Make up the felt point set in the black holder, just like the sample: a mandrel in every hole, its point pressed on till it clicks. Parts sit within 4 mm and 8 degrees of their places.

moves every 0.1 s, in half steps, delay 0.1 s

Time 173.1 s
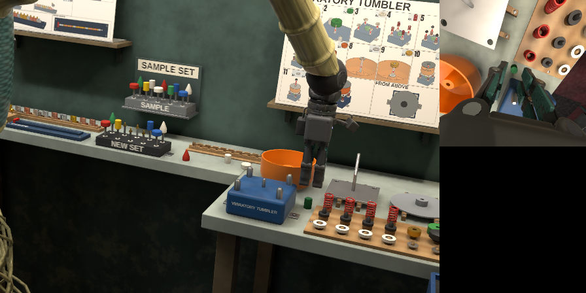C518 R562611559500600500476500403031e493471504

R499532494e509516508
R499534497
R499532502
R499526502
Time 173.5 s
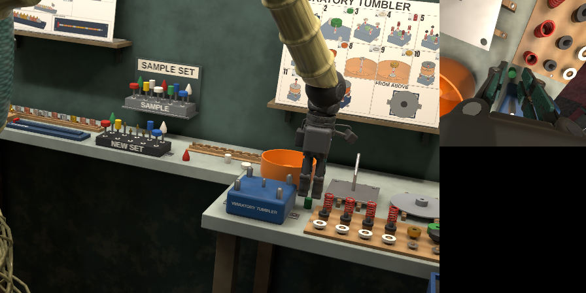C518 R562618558500600500476500403031e495475505

R500522500
R500514500
R499506502
R497502501
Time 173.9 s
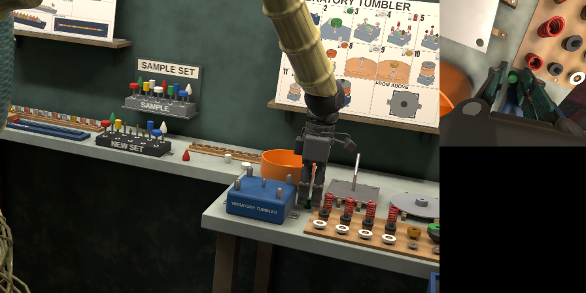C518 R562621558500600500476500403031e496477506

R497500501500500500470
hold
hold
hold
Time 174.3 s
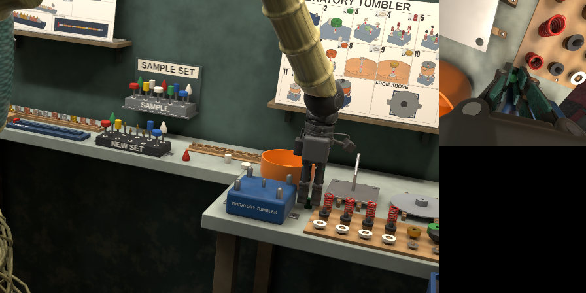C518 R562622558500600500476500403013e496477506

R500494500
R500478500
R499460502e487474494
R499442502e481462493
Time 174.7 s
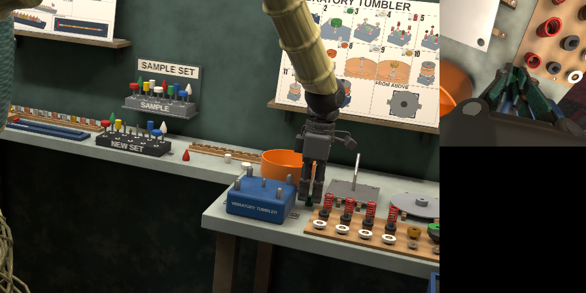C518 R562617558500600500476500403013e495475505

R498432503500496500500e478462486
R494424506500486500500e476464478
R490420508499474502500e473464471
R486414510499466502500e473464468
